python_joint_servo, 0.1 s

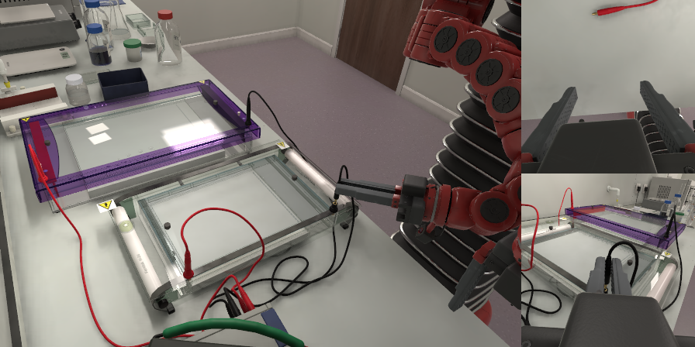R joints -21 37 -30 -11 -44 -37 130, 588 41 132, 58 -80 -13, -81 -59 1, 7. L joints 68 37 -30 5 20 -39 1, 621 350 148, 0 0 -100, 0 -100 0, 80. Torso joints 647. Camera 1010 407 589, -43 -65 -63, -86 52 5
right.servo_j([-0.359, 0.640, -0.528, -0.199, -0.769, -0.646, 2.270])
right.gripper.move(0.007)
left.servo_j([1.191, 0.644, -0.527, 0.084, 0.357, -0.688, 0.011])
left.gripper.move(0.080)
torso.move(0.647)

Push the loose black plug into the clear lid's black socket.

right.servo_j([-0.358, 0.630, -0.523, -0.195, -0.793, -0.648, 2.278])
right.gripper.move(0.000)
